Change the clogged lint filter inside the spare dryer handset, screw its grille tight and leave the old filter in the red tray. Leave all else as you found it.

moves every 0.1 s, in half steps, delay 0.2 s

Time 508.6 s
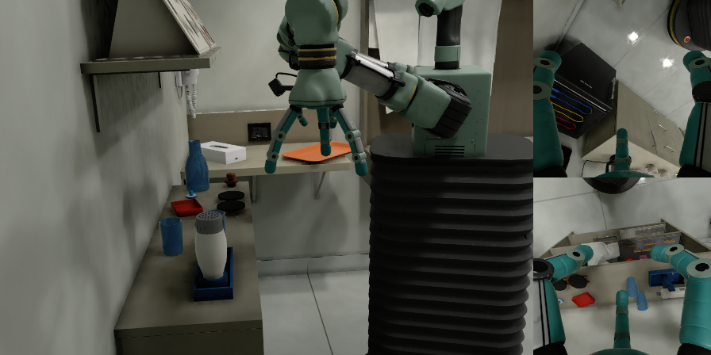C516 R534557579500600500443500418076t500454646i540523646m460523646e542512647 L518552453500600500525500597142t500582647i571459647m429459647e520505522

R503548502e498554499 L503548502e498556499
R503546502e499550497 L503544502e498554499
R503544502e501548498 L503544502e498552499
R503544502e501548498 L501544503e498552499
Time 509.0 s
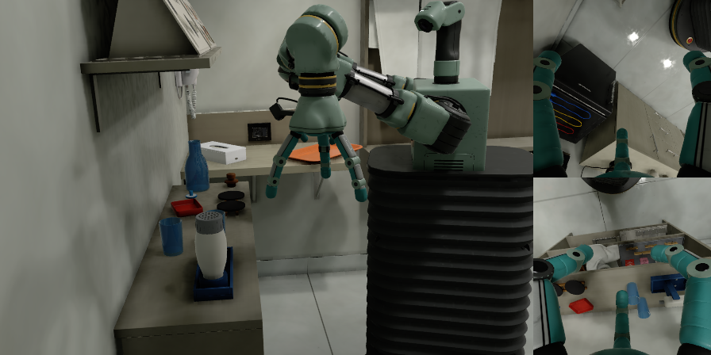C516 R534567579500600500443500418076t500454646i540523646m460523646e542522647 L518562453500600500525500597142t500582647i571459647m429459647e520515522

R503548502e499550497 L501546503e498554499
R503548502e499552497 L503546502e498556499
R503550502e499552497 L503548502e498556499
R502546501e499552497 L503546502e499554497
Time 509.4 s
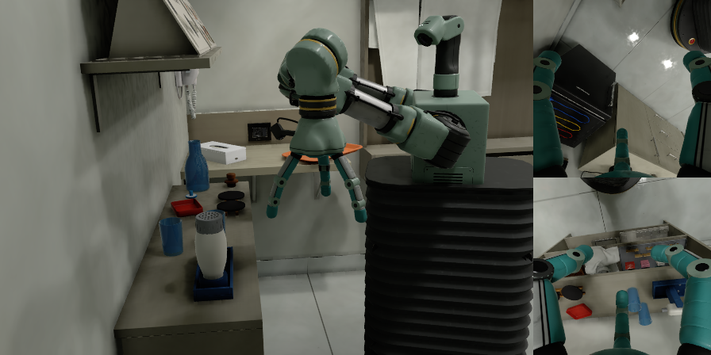C516 R534575579500600500443500418076t500454646i540523646m460523646e542530647 L518571453500600500525500597142t500582647i571459647m429459647e520524522

R502542501e501548498 L503542502e501550498
R502532501e504540497 L502532501e504544497
R503520502 L502518501
hold
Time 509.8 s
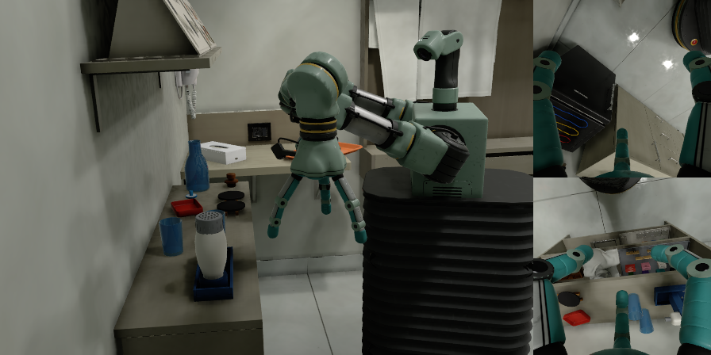C516 R534584579500600500443500418076t500454646i540523646m460523646e542539647 L518579453500600500525500597142t500582647i571459647m429459647e520532522

hold
hold
hold
hold
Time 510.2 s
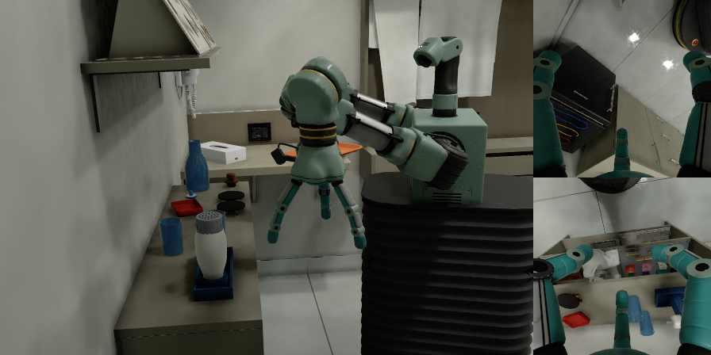C516 R534586579500600500443500418076t500454646i540523646m460523646e543542647 L518581453500600500525500597142t500582647i571459647m429459647e521535522

L503498502
B504502505
B512508517
B522515532
B532523546
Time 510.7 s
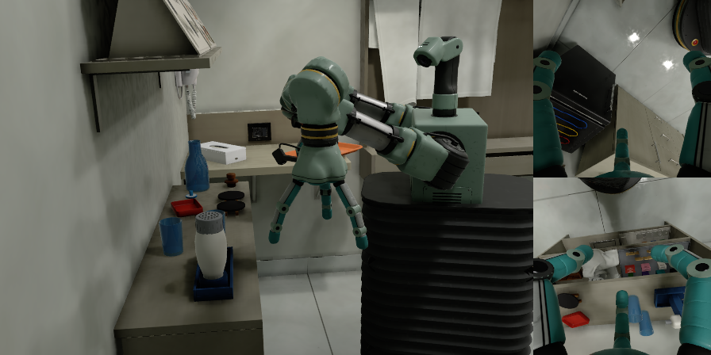C516 R533585578500600500444500417076t500454646i540523646m460523646e542542647 L519580452500600500524500597142t500582647i571459647m429459647e520535521

B541529558
B547534567
B550536573
B550537575
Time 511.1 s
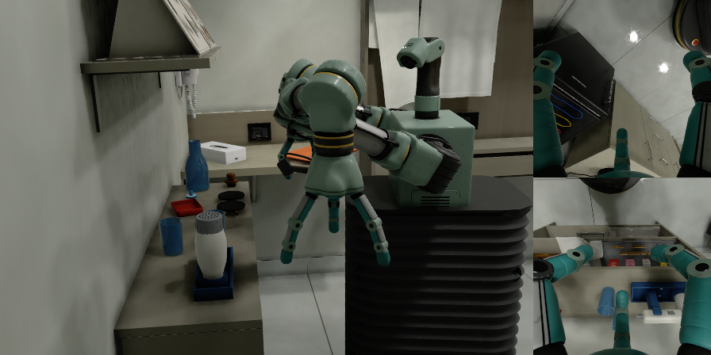C516 R519586559500600500456500410076t500454646i540523646m460523646e521542630 L523581432500600500510500599142t500582647i571459647m429459647e515536503

B549536573
B545533567
B540529558
B532523546
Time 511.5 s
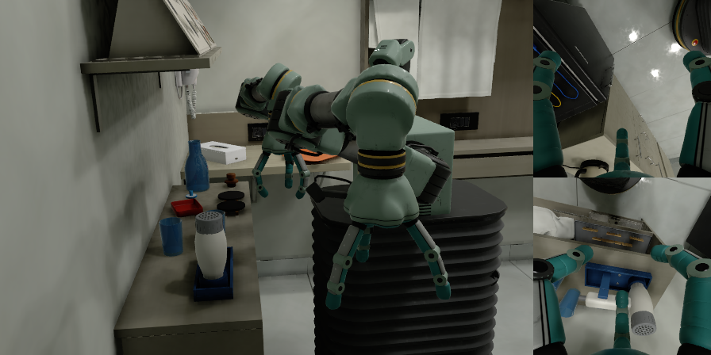C516 R505586526500600500477500403076t500454646i540523646m460523646e492542597 L535581403500600500489500599142t500582647i571459647m429459647e513535472

B522515532
B511507516
hold
hold
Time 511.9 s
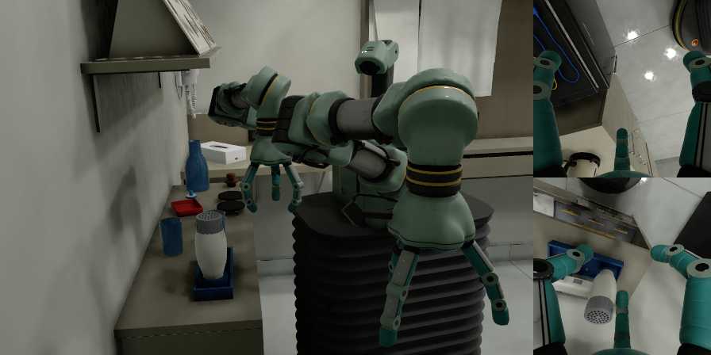C516 R499586507500600500488500401076t500454646i540523646m460523646e476542573 L545582388500600501477499597142t500582647i571459647m429459647e515535452

hold
hold
hold
hold
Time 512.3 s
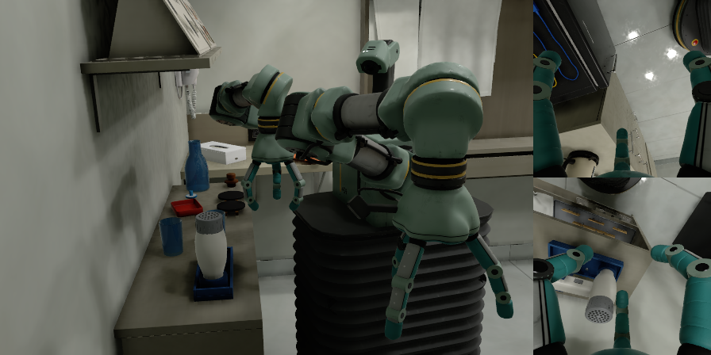C516 R500586508500600500489500401076t500454646i540523646m460523646e475542572 L545580390500600500477500597142t500582647i571459647m429459647e515535451

hold
hold
L502496503 E496500
E480499
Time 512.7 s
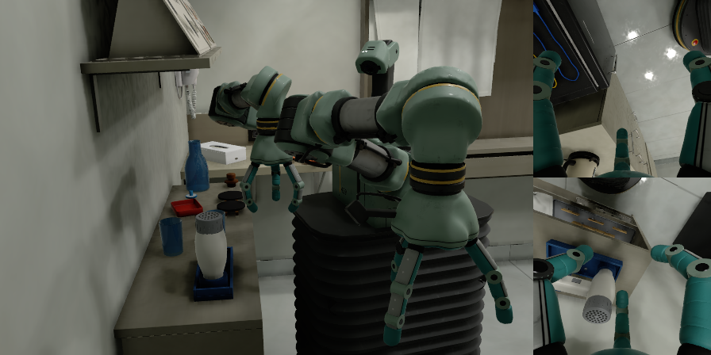C516 R500586507500600500489500401076t500454646i540523646m460523646e476542571 L545581389500600500477500597142t500582647i571459647m429459647e515535451

E451498
E416497
E385497
E362496
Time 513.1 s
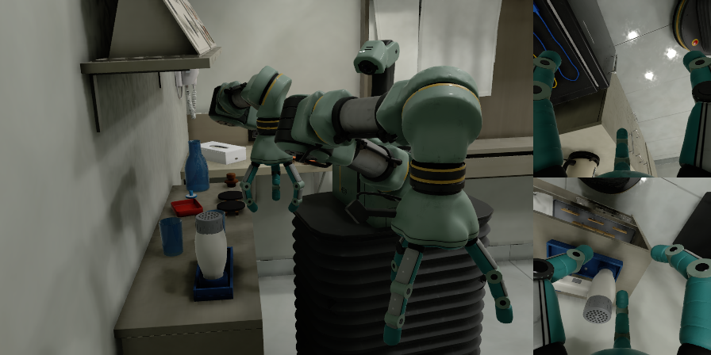C516 R500586507500600500489500401076t500454646i540523646m460523646e476542572 L545581389500600500477500597142t500582647i571459647m429459647e515536451

E351496
E353495
E367496
E393497
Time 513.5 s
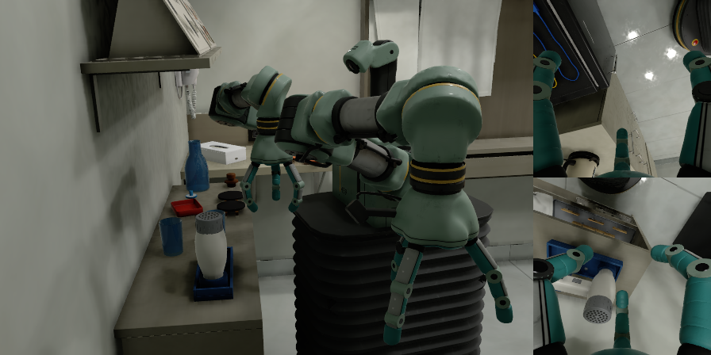C516 R500586507500600500489500401076t500454646i540523646m460523646e475542572 L545581389500600500477500597142t500582647i571459647m429459647e515536451

R502498502 E429498
hold
hold
hold
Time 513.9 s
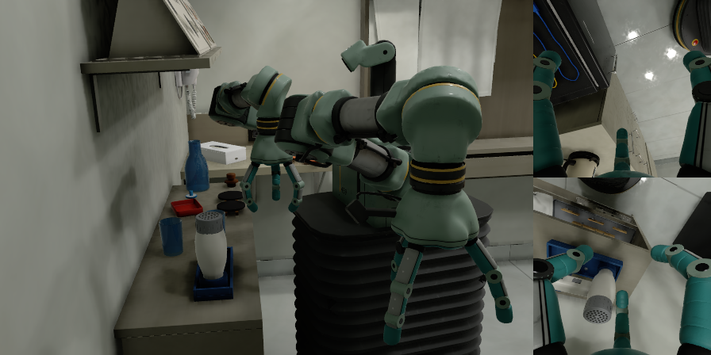C516 R500586507500600500489500401076t500454646i540523646m460523646e476542572 L545581389500600500477500597142t500582647i571459647m429459647e515536451

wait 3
R500498502
R494498503500508500500
R484500502500516500500
R472500502500528500500e490524499
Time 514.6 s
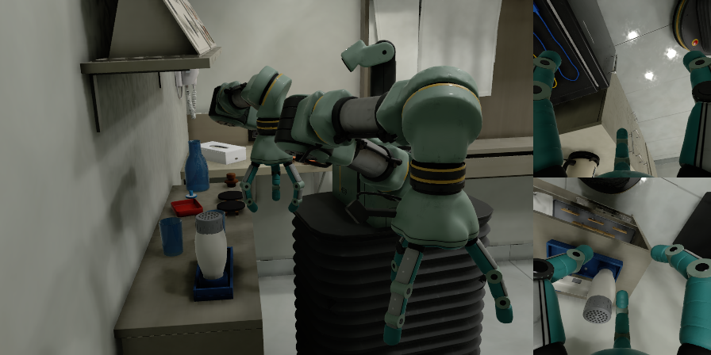C516 R500586507500600500489500401076t500454646i540523646m460523646e476542571 L545581389500600500477500597142t500582647i571459647m429459647e515536451

R462502502500534500500e485544492
R452502501500540500500e483552492
R443502500500542500500e485546496
R435500499500544500500e490534498
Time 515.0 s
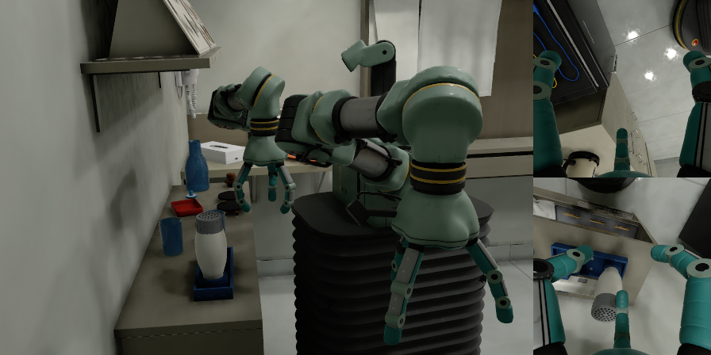C516 R495586507500600500475500403076t500454646i540523646m460523646e474545572 L545581389500600500477500597142t500582647i571459647m429459647e515536451

R433500500500544502500e492526499
R431500500500542502500e494520499
R431498498500542502500e497518496
R433498498500542500500e499516494
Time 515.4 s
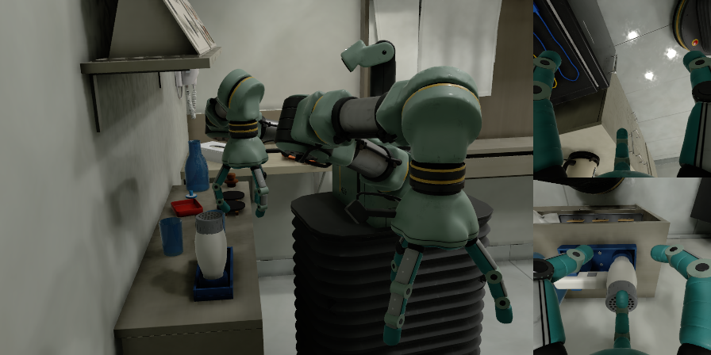C516 R484587507501600500451500413076t500454646i540523646m460523646e472552571 L545581389500600500477500597142t500582647i571459647m429459647e515536451

R437498499500542500500e501516492
R447502500500542502500e501522490
R458506500500542502500e500528488
R472512500498536502500e498534486
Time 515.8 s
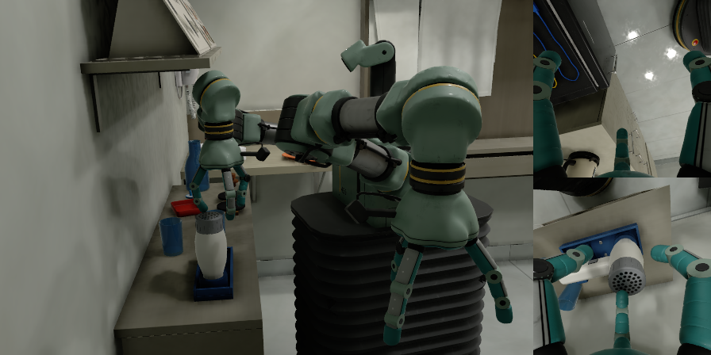C516 R472587506501600500430501428076t500454646i540523646m460523646e471555571 L545581389500600500477500597142t500582647i571459647m429459647e515536451

R482520501498528500500e497538490
R492526503500516500500e497536492
R496526503e497530496
R501522504e498526498
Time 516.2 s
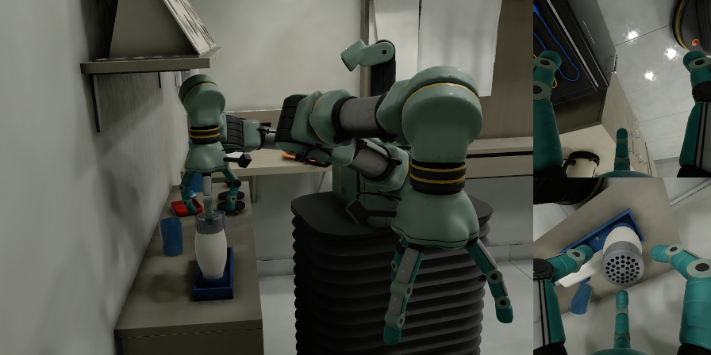C516 R466589506500600500416500446076t500454646i540523646m460523646e470560569 L545581389500600500477500597142t500582647i571459647m429459647e515535450

R503518504e498520498
Re499516496
R502504502
hold
